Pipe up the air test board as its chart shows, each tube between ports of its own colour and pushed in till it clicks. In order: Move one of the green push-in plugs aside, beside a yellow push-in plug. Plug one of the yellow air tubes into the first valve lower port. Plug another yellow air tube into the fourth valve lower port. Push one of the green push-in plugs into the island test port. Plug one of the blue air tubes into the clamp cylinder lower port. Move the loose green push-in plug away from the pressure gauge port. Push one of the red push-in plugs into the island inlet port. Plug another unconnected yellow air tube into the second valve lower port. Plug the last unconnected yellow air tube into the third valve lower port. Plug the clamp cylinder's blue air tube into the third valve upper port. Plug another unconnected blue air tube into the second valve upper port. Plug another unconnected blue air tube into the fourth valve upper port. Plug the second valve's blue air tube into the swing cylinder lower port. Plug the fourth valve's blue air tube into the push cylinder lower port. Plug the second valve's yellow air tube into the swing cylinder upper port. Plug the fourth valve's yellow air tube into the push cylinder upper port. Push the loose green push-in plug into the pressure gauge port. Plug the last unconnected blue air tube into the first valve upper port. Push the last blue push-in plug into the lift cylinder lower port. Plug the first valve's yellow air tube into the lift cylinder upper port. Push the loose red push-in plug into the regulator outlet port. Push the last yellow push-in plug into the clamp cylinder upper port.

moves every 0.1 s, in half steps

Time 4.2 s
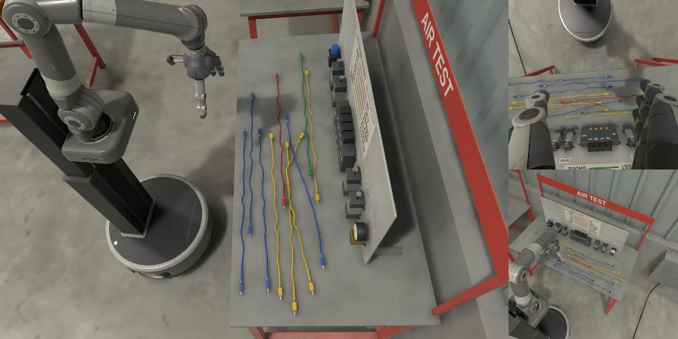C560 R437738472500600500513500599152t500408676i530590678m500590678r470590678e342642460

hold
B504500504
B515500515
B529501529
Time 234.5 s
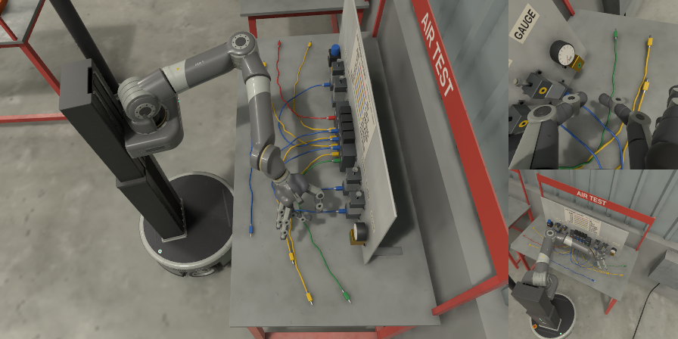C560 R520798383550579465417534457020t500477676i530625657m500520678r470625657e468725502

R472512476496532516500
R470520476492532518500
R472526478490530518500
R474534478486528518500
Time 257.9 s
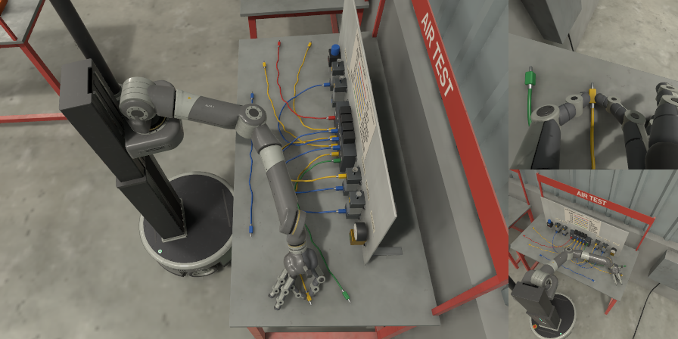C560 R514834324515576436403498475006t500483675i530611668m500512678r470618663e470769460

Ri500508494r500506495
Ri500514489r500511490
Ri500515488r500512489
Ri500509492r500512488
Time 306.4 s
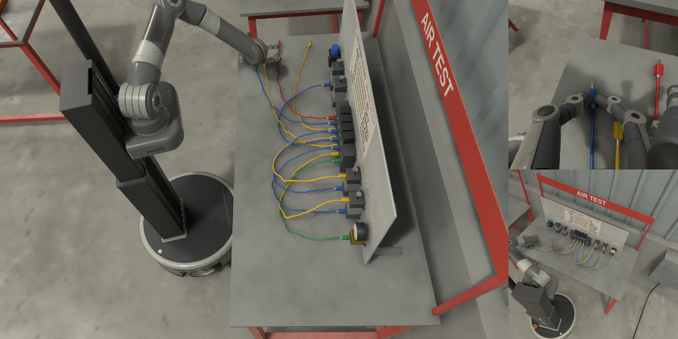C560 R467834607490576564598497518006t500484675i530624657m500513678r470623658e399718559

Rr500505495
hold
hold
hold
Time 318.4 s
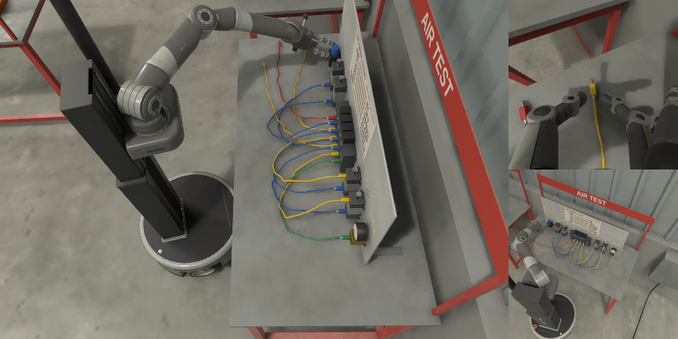C560 R534827620533576557587500450021t500477676i530625657m500521678r470623658e426732551

R518530524
R512530518
R508528512
R504522506
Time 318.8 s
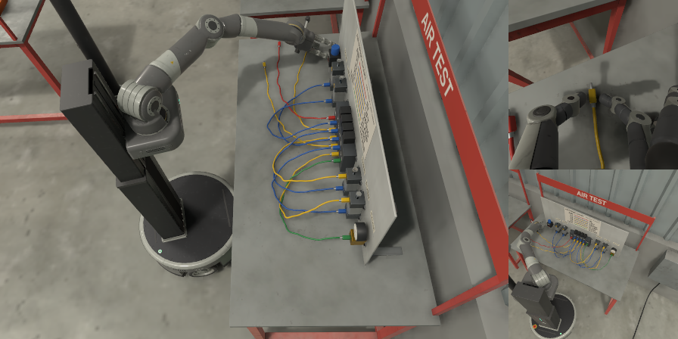C560 R536834624532576557587500451021t500477676i530625657m500521678r470623658e431741548

R502514502
R500508500
Rr500502498
Rr500502498
Rr500503498
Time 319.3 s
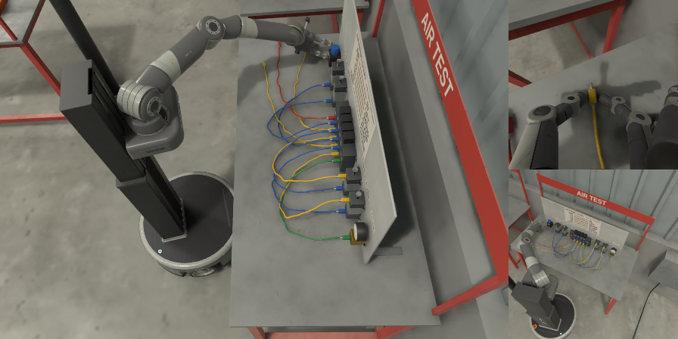C560 R536834624533575557587500450020t500477675i530625657m500521678r470624658e432742548

Rt500503501m500496500r500501498
Rt500504501m500495500r500500499
Rm500495500
Rt500505500m500495500
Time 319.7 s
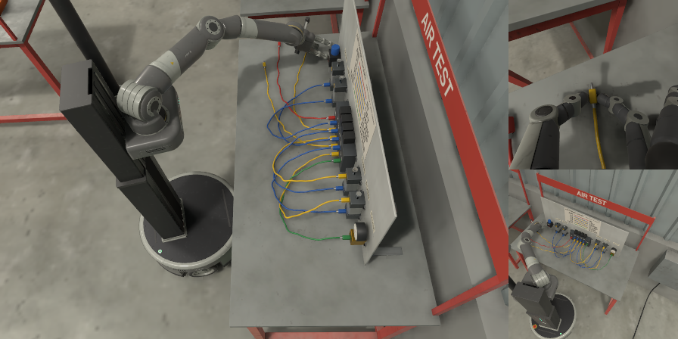C560 R536834624532575557587500451014t500479676i530625657m500517678r470625656e432742548

Rt500506500m500495500
Rt500503500m500499500r500500501
Rt500512495i500498502m500482492r500499502
Rt500523489i500495505m500466481r500494505
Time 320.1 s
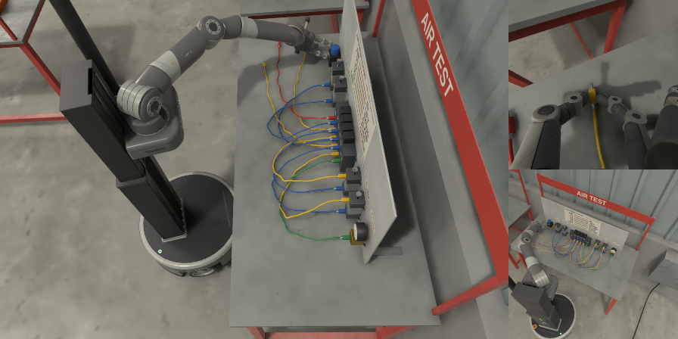C560 R536834624532575557587501451010t500481677i530624657m500514678r470626656e432742547

Rt500531483i500491507m500455471r500493506
Ri500492507m500457472r500493506
Rt500530484i500492506m500456472r500492506
Ri500492506
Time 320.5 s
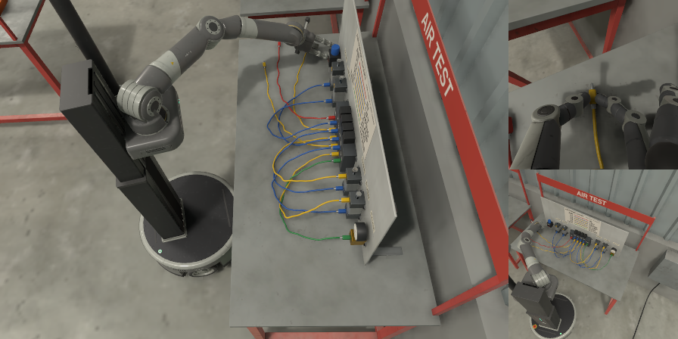C560 R537834624533575557587499450007t500483675i530615665m500513677r470622659e432742548

Ri500492505r500492506
Ri500509493r500505495
Ri500514489r500509492
Ri500514489r500509492
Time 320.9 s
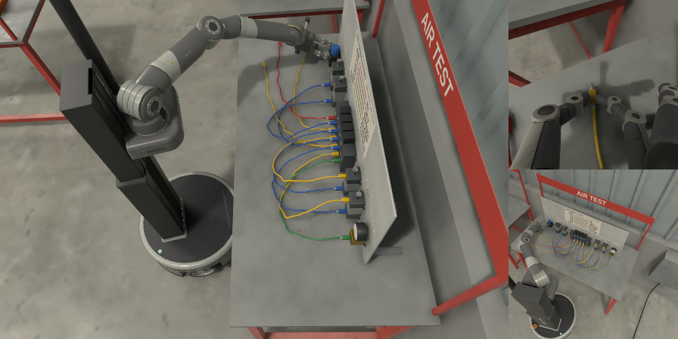C560 R537834624533575557587499450007t500483675i530618663m500513677r470625656e432742548

Ri500508493
Rr500499501
Ri500502498r500496504
hold
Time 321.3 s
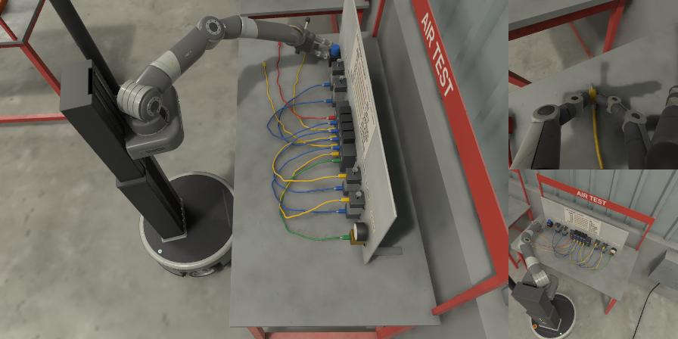C560 R537834624533575557587500450007t500483675i530626656m500513677r470628654e432742547

hold
hold
hold
R496488496500502500500
R492470492500506500500e472468516
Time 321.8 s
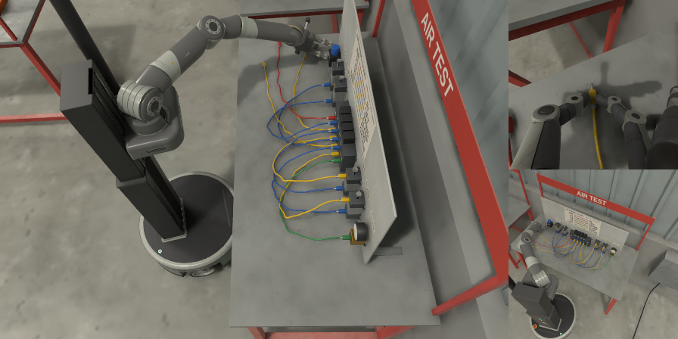C560 R536834624533575557586500450007t500483675i530626656m500513677r470626656e431741548

R482450480500512500500e452452527
R470444462498518500500e436432531
R459450444498522500500
R447458431498524500500
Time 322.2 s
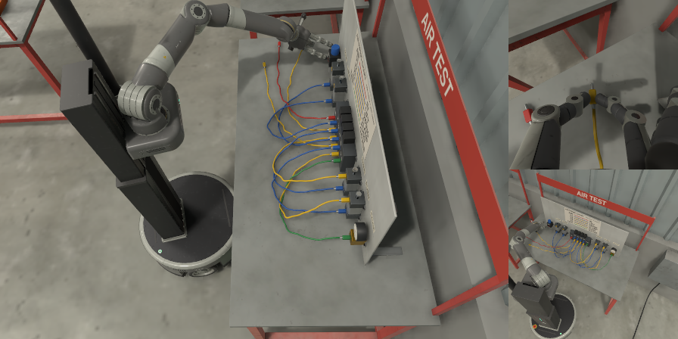C560 R530822616540575553579500439007t500483675i530626656m500513677r470626656e418727554

R445466421498526500500
R447468417498526500500e422442513
R457468415498528502500
R467464414498530502500
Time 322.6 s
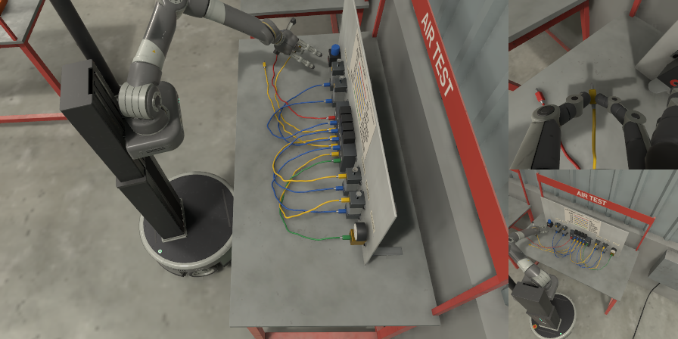C560 R519815598550575543565500424007t500483675i530626656m500513677r470626656e401712557

R479460410498530500500
R491458408498530500500
R495458410498532502500
R499458408498532502500
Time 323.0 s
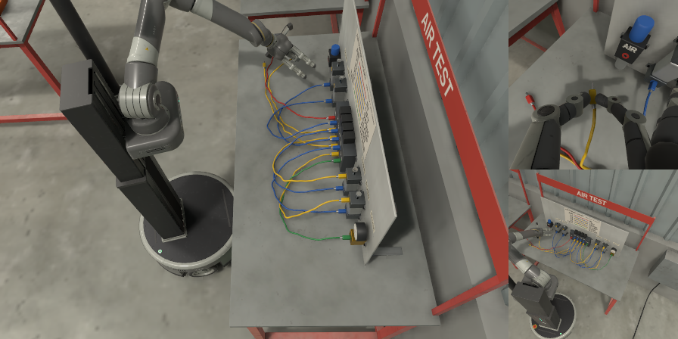C560 R516805577558575530546500411007t500483675i530626656m500513677r470626656e393701554

R501458408498532500500
R507458408498532500500e490456478
R519462410498532500500e506460476
R531468412500530500500e524464474
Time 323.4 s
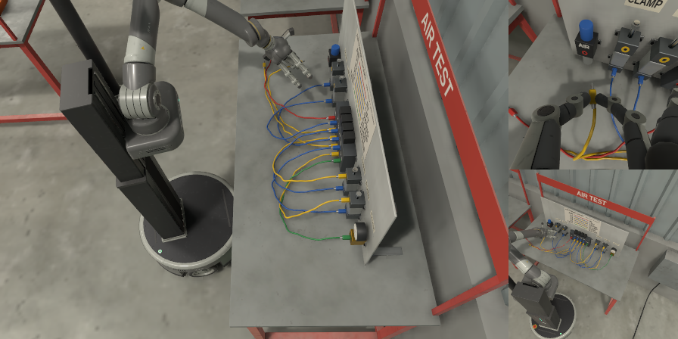C560 R518796557564575515523500403007t500483675i530626656m500513677r470626656e391691549

R545474413500530500500e536476480
R553480417498528502500e540496490
R559488423498528502500
R563498427498526500500
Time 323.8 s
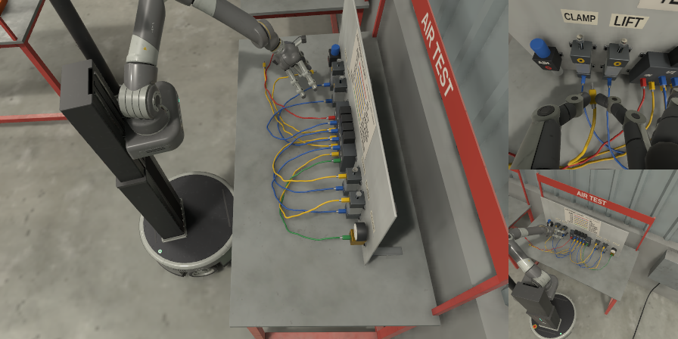C560 R529792538565576501501500400007t500483675i530626656m500513677r470626656e400689547

R559510439500522498500
R551522453500520500500
R536528472500514500500
R522528490500508498500
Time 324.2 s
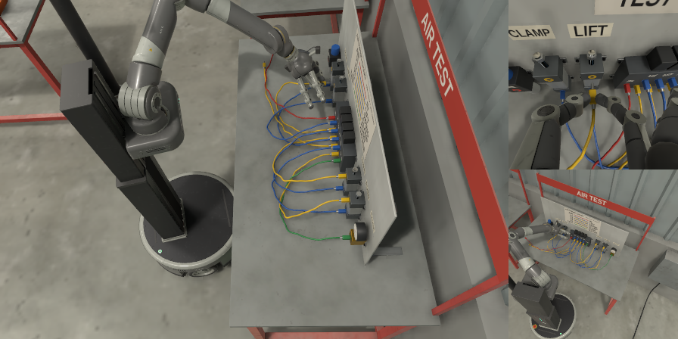C560 R540796528564576492487500401007t500483675i530626656m500513677r470626656e409700550

R510516496
R502506500
hold
hold
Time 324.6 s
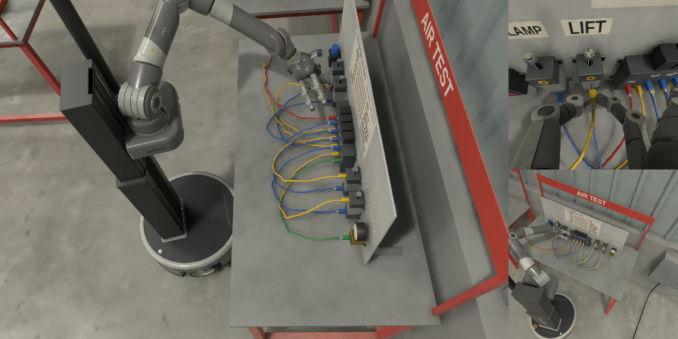C560 R542798527565575490485500401007t500483675i530626656m500513677r470626656e410702550

hold
hold
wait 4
R506500498500496502500
R514500498500492502500
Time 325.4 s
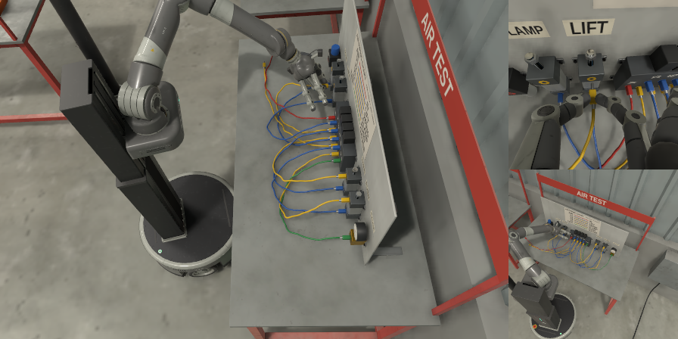C560 R543798527565576492487500401007t500483675i530626656m500513677r470626656e411701550

R516500498500494500500
R512500498
R510500500
R510500500
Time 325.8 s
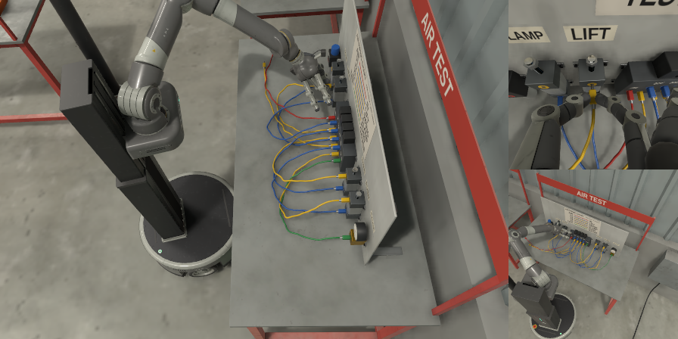C560 R545799527565576493489500401007t500483675i530626656m500513677r470626656e414701548

R508500500
R508498500
hold
hold
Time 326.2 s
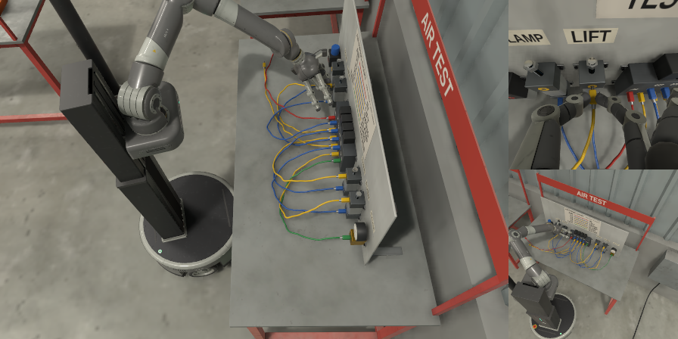C560 R546799527565576493489500401007t500483675i530626656m500513677r470626656e415701548

hold
hold
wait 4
R508502500
R516502498
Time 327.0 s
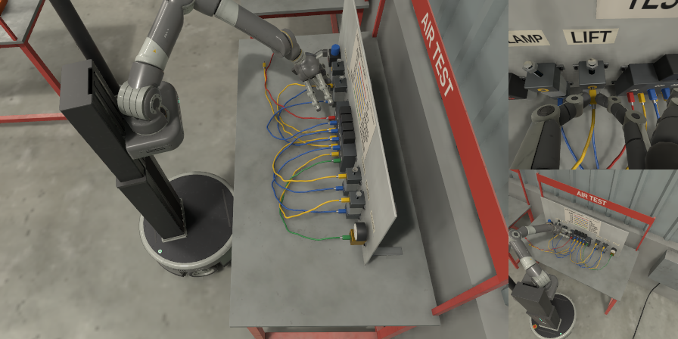C560 R547799527565576493489500401007t500483675i530626656m500513677r470626656e415702548

R520502498
R522502498
R522502498
R518500500
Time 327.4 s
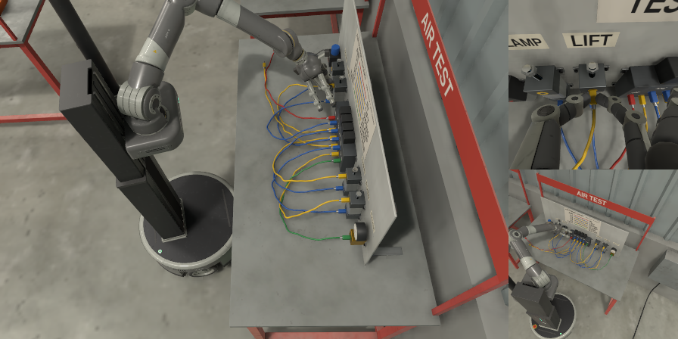C560 R548799527564576493489500401006t500484675i530626656m500514677r470626656e417703548

R520500500
hold
R518498500
R514498500
R510500500
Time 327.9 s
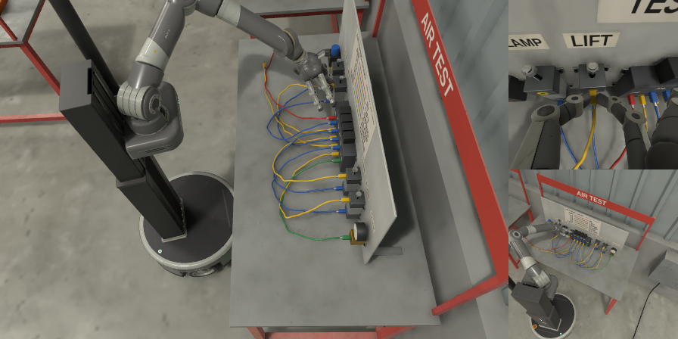C560 R548799527564576493489500401006t500484675i530626656m500514677r470626656e417703548

R504500498
R500500498
R496500498
hold
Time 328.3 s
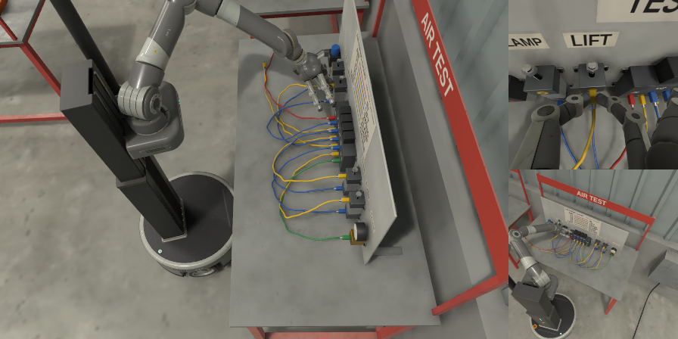C560 R548799527565576493489500401006t500483675i530626656m500513677r470626656e416702548

hold
Rt500515494m500476489
R500498500t500500499m500499500
Rt500499500m500501500
R502498500t500498500m500502500
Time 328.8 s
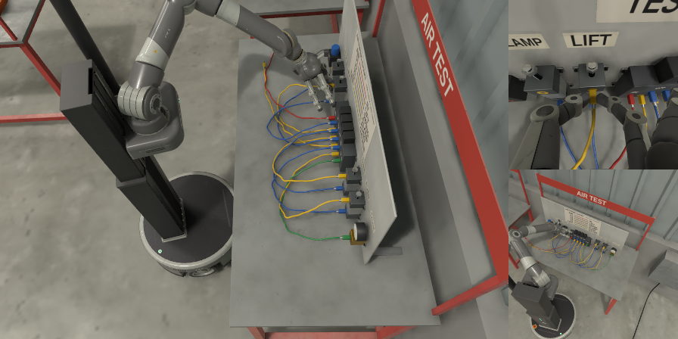C560 R548799527565576493489500401010t500482675i530626656m500515678r470626656e416702548

R502496500t500497499m500503499
R498494500
R486484502504502500500t500498500m500502500e486486500
R472474506510502500500i500499501m500503500e476470496
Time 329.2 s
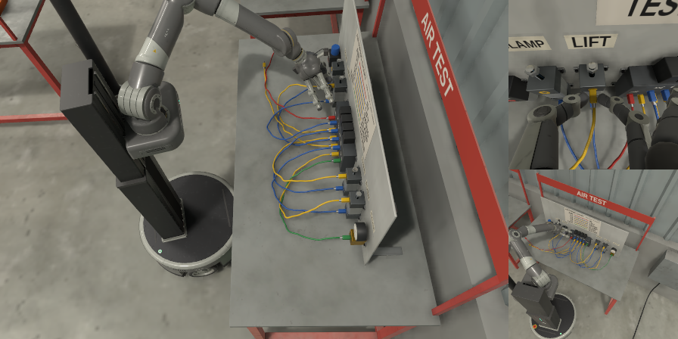C560 R547797527565576493488501401016t500479675i530626656m500518677r470626656e415700548

R458466519512500502500t500499501r500499501e466456492
R450464533512498504500t500499501
R443470551506490506500
R441478565496480508500t500499500
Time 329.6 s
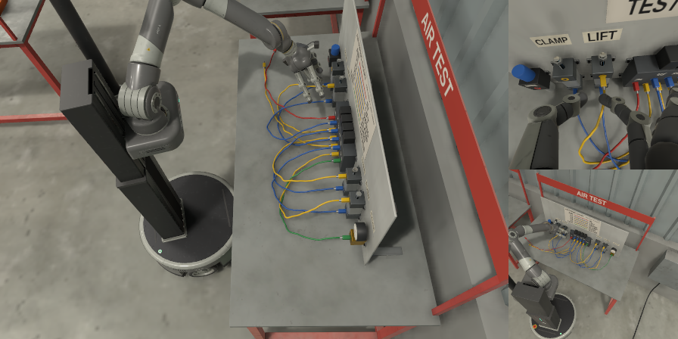C560 R536790535563578502492509401019t500478676i530625656m500520678r470625657e406690546

R445488569490474508500m500501501
R451498569486470504500
R455504567486468500500
R457508565486466498500e472486496
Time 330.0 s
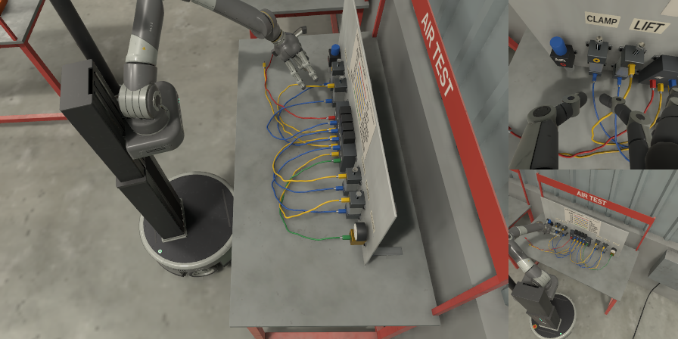C560 R525788551560580508514499401021t500477676i530625657m500521678r470625657e396686546

R459510564488466496500e480484492
R461514564492468494500e488478488
R463516562494468494500
R465518562494466496500
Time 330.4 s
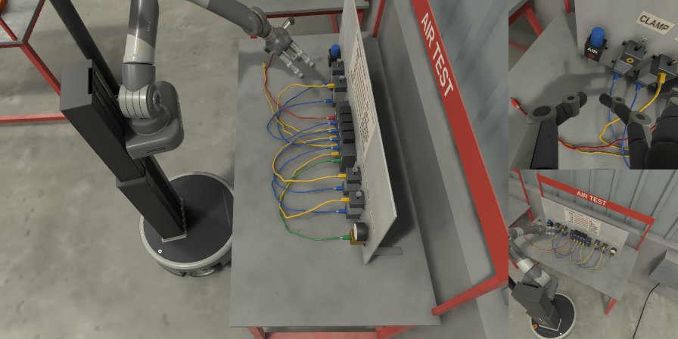C560 R516791565560578517538490408021t500477676i530625657m500521678r470625657e394682543

R465522562496466496500
R465524564498466496500
R465528564500464498500
R465530564502464498500
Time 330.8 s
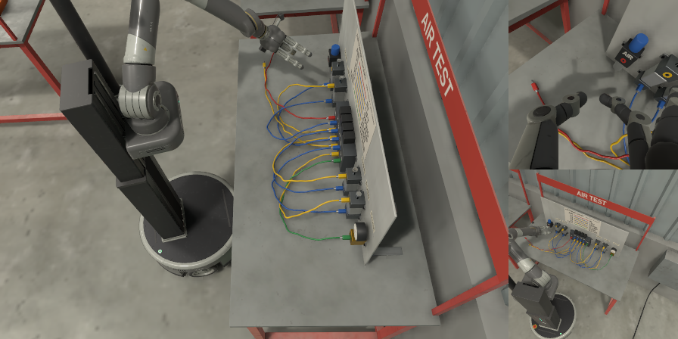C560 R508797580556577531561487422021t500477676i530625657m500521678r470625657e395681543

R467532562504464500500
R467536562506464502500
R469542560508466504500
R469546558508466506500
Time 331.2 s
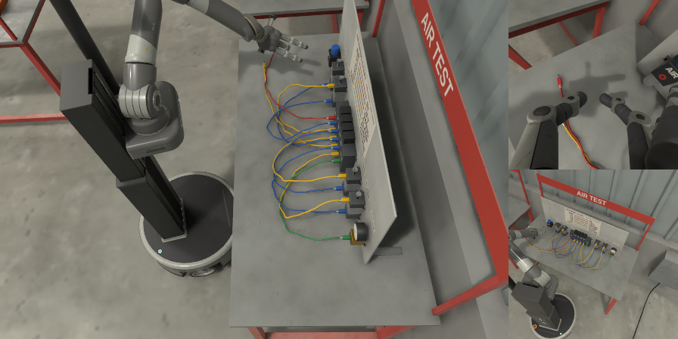C560 R500805594545576547580490441021t500477676i530625657m500521678r470625657e395690548

R469548554510466508500
R471550550512468510500
R473552546508476510500
R475552542504484506500
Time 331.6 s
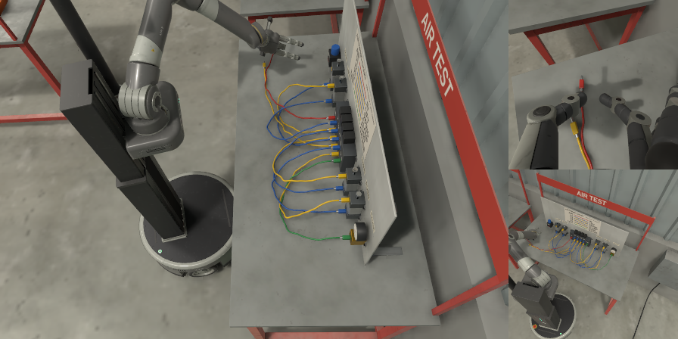C560 R494815605530575559591497458021t500477676i530625657m500521678r470625657e402698551

R478544532502490504500e506540516
R486532520500494502500
R492516510
R498506502
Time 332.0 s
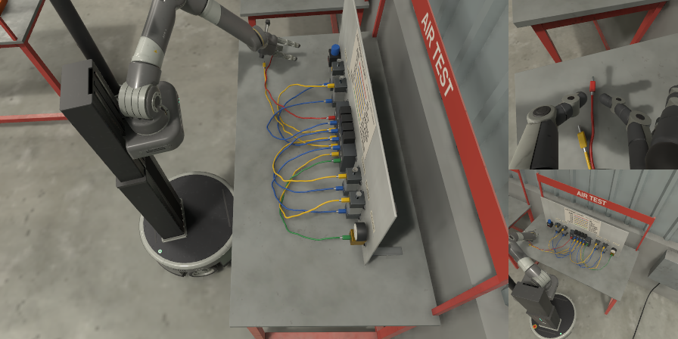C560 R490824612523575561594500465021t500477676i530625657m500521678r470625657e403705554

hold
hold
R504508512
R510516524
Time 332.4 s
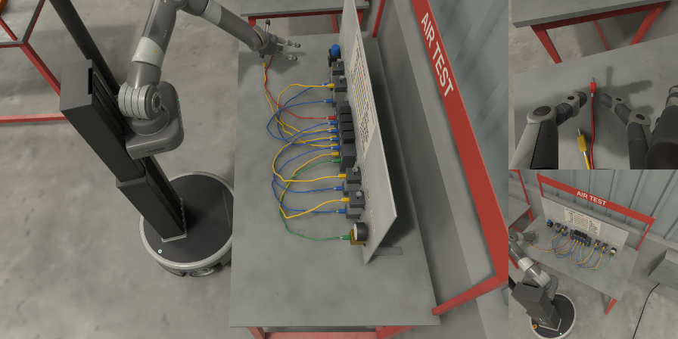C560 R491825614523575561594500465021t500477676i530625657m500521678r470625657e404706554

R512526528
R510532524
R506532518
R504530514
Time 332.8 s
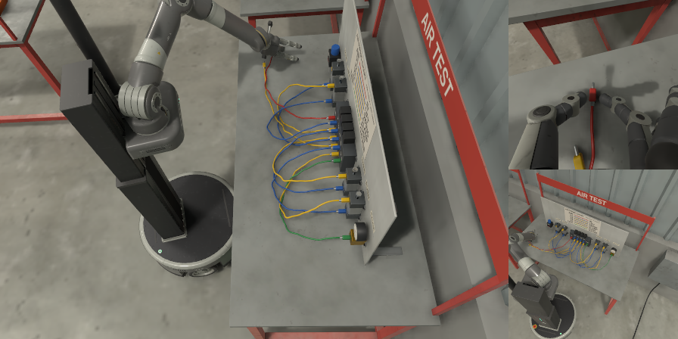C560 R493832619523576561594500465021t500477676i530625657m500521678r470625657e406713556

R502522506
R502514502
hold
R500506498
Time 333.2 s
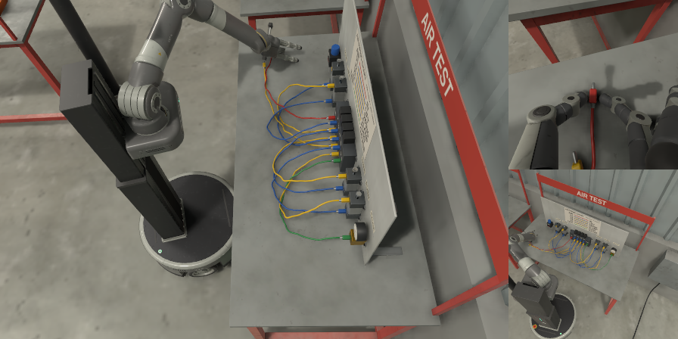C560 R493834620523575562594500465021t500477675i530625657m500521678r470625657e407716556

hold
hold
Rt500504501m500494500
hold
Rm500494499
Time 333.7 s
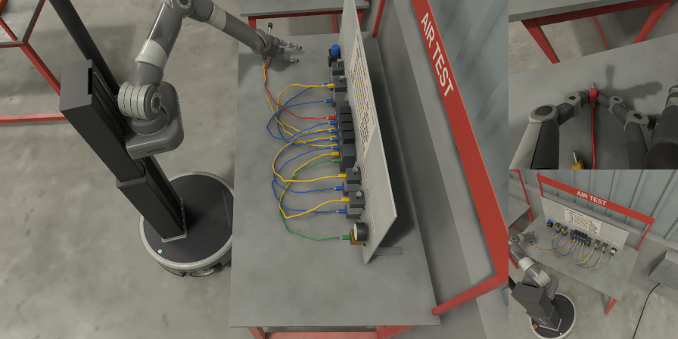C560 R493834620523575562594500465014t500479676i530625657m500517679r470625657e407716556

Rt500506500m500494500
Rt500506500m500494500
Rt500506498i500499501m500492497r500499501
Rt500517492i500495504m500474486r500496504
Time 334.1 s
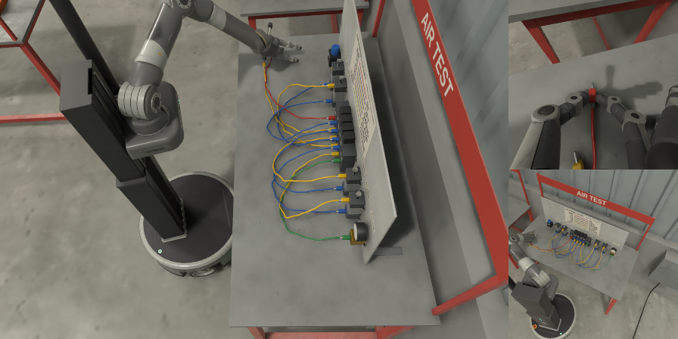C560 R493834620523575562594500465009t500481677i530625657m500514679r470625657e407716556

Rt500528485i500493506m500460474r500493506
Rt500531483i500493506m500457471r500491508
Rt500531483i500492506m500456471r500489509
R500506500500500502500t500530484i500492506r500489508
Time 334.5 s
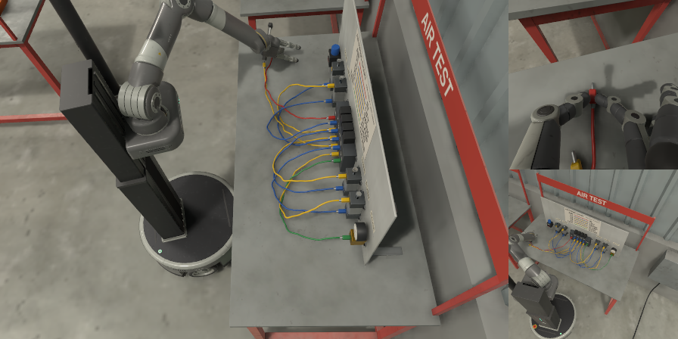C560 R493834619524575561593499464006t500483675i530615665m500513678r470620661e407716556

Ri500492506r500490508
Ri500492505
R496506502i500492505r500492506
Ri500514489r500509492
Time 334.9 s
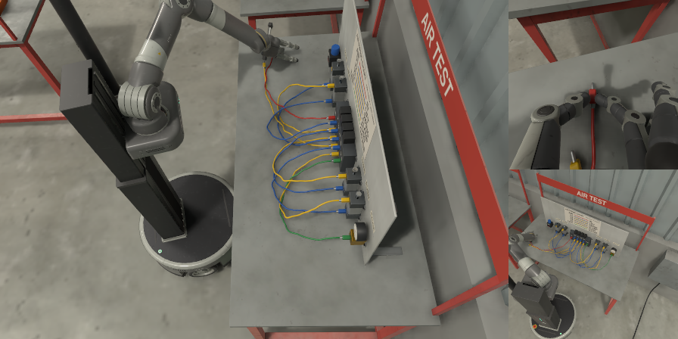C560 R494834619525576560593498464006t500483675i530606671m500513678r470618663e406716556

Rr500509492
Ri500516488r500507494
Ri500508493r500506494
Rr500501499
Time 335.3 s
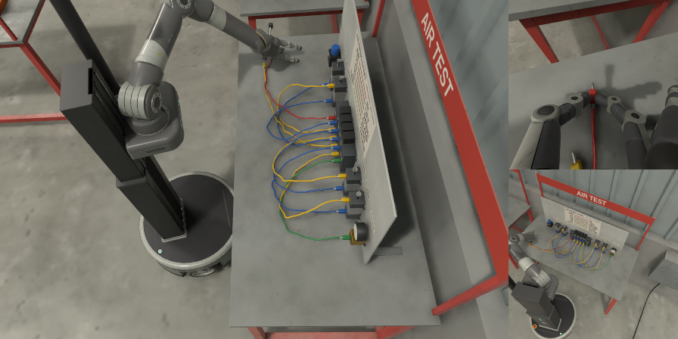C560 R493834619524575561593500464006t500483675i530625657m500513678r470627655e407716556

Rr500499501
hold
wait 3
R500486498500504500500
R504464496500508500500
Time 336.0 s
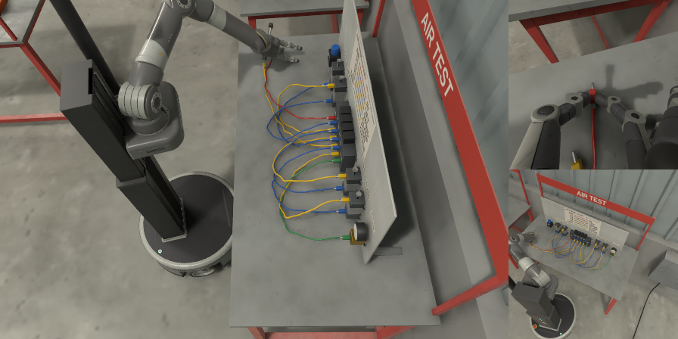C560 R493833619524575561593500463006t500483675i530626656m500513678r470626656e407715556

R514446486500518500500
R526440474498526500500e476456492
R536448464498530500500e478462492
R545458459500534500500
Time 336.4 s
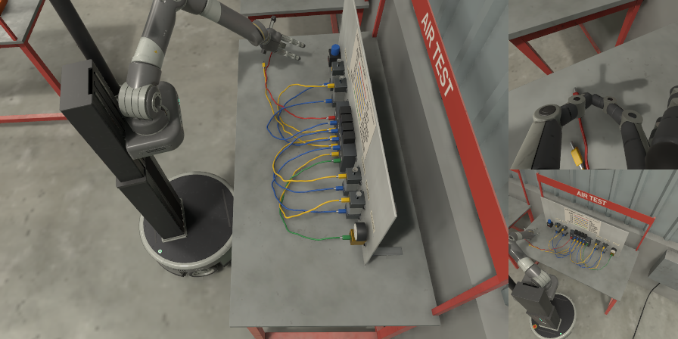C560 R499821614535576556585500447000t500488673i530626656m500504674r470625656e403706554

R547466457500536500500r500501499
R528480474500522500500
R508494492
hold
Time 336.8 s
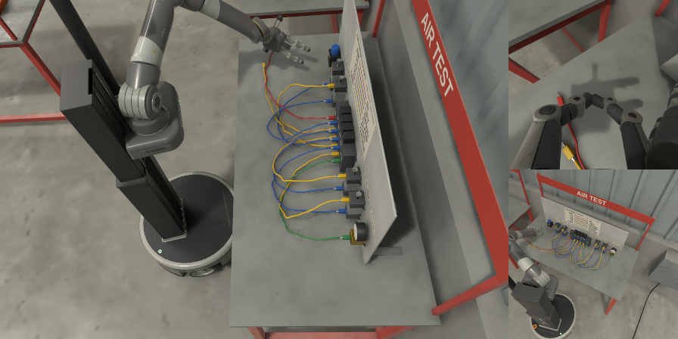C560 R505817608543575549575501434000t500488673i530626656m500504674r470625656e402702553

R500500500t500514493i500499501m500474483r500499500
R494502500500496500500t500487502m500518504
R486506502500490500500m500519504r500501499
R476510506500482500500t500488502r500503497
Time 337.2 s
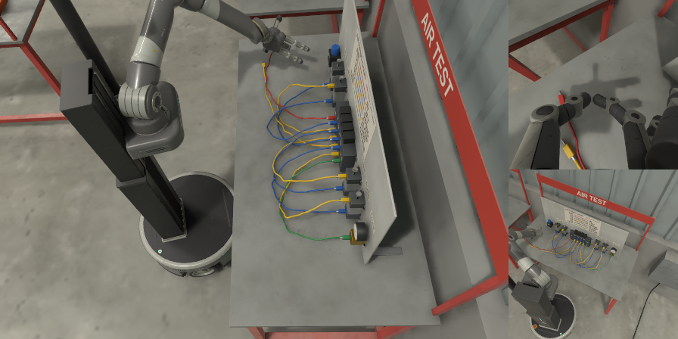C560 R504817608541576551577500436010t500481674i530625656m500514676r470621661e402702553

R468512508500476500500t500494502r500503497
R462516508500472500500t500498501m500502501r500505496
R458518507500468500500r500503497
R460518508500470500500r500505496
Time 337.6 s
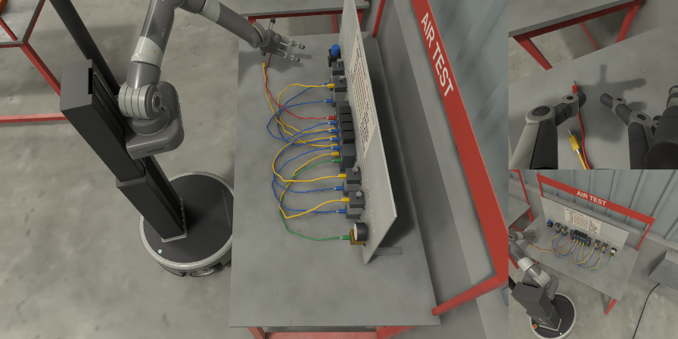C560 R495821610530575558589500454024t500475676i530625656m500522678r470622660e403703553

R464516508500474500500t500501500r500504496
R470512506500478502500
R478508504500484502500t500501500m500499500
R490504502500490500500r500504496
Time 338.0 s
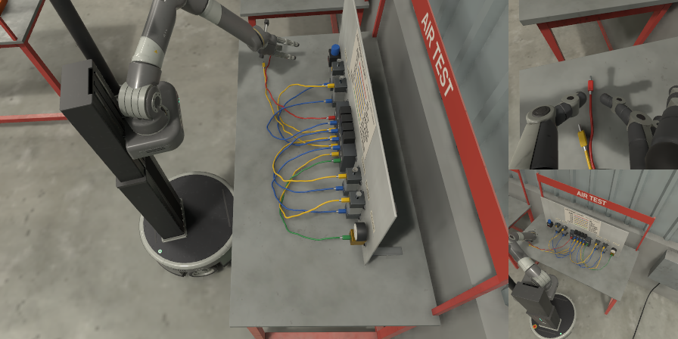C560 R489824612520576562595500470023t500476676i530625657m500522678r470622660e404704553

R496502500
hold
hold
R504508512
